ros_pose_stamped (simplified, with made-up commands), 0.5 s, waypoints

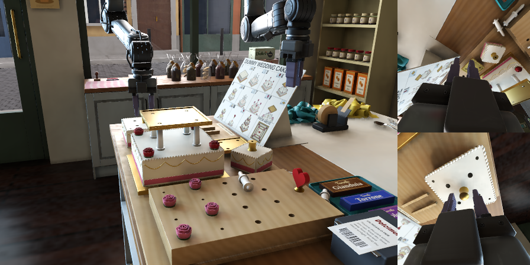R 232 -167 874, 0 0 -100, -6 -100 0, 42. L 430 291 1006, 1 0 -100, 65 -76 0, 22. Base. Camera 1390 -99 1182, -94 10 -32, 11 99 0
right_pose: {position: {x: 0.2319, y: -0.1674, z: 0.8736}, orientation: {x: -1.000, y: 0.028, z: -0.001, w: 0.000}}
right_gripper: {position: 0.0419}
left_pose: {position: {x: 0.4305, y: 0.2909, z: 1.0062}, orientation: {x: 0.939, y: 0.344, z: 0.003, w: 0.001}}
left_gripper: {position: 0.0218}
base: {forward: 0.0000, left: 0.0000, turn_left: 0.000}

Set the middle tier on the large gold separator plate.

right_pose: {position: {x: 0.2319, y: -0.1680, z: 0.8494}, orientation: {x: -1.000, y: 0.028, z: -0.002, w: 0.000}}
left_pose: {position: {x: 0.4305, y: 0.2909, z: 1.0061}, orientation: {x: 0.939, y: 0.344, z: 0.002, w: 0.001}}
base: {forward: 0.0002, left: 0.0000, turn_left: 0.000}
